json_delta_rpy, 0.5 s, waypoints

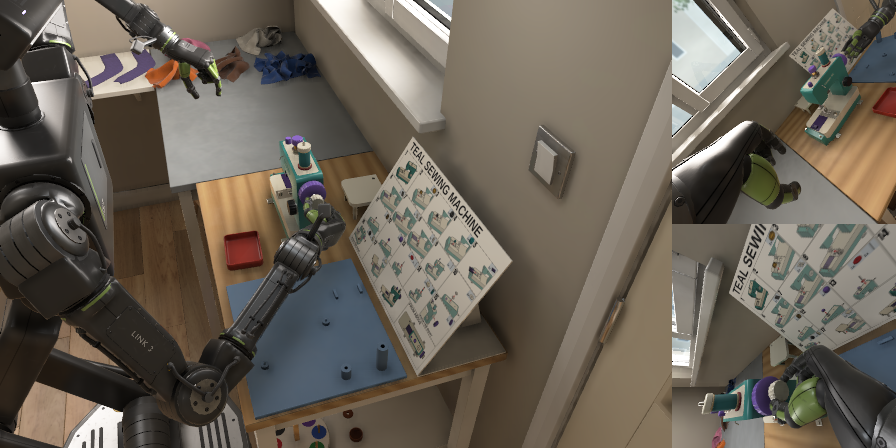R 501 64 169, 0 100 -1, 87 0 -50, 15, tips 16 26 124, 15 66 125, 6 45 62, -11 43 56, -22 42 51. L 330 494 256, 16 -7 -99, -89 42 -17, 29, tips 15 -16 124, 15 -77 125, 6 -43 74, -10 -40 66, -21 -39 60. Base. Camera 259 -878 930, 22 73 -64, 95 -30 -1

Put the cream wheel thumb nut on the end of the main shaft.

{"right": {"position": {"x": -0.3, "y": 5.7, "z": -0.3}, "grip": 0.00, "thumb": {"thumb_x": 0.8, "thumb_y": 15.4, "thumb_z": -3.8}, "index": {"index_x": 2.0, "index_y": -13.5, "index_z": -3.9}, "middle": {"middle_x": 0.0, "middle_y": -0.2, "middle_z": 0.3}, "ring": {"ring_x": -0.2, "ring_y": 0.3, "ring_z": -0.3}, "little": {"little_x": 0.7, "little_y": -0.8, "little_z": -0.2}}, "left": {"position": {"x": -0.1, "y": 0.0, "z": 0.1}, "thumb": {"thumb_x": 0.4, "thumb_y": 0.7, "thumb_z": 0.1}, "index": {"index_x": -0.1, "index_y": -0.4, "index_z": 0.0}, "middle": {"middle_x": 0.0, "middle_y": -0.2, "middle_z": -0.2}, "little": {"little_x": 0.3, "little_y": 0.0, "little_z": 0.1}}}
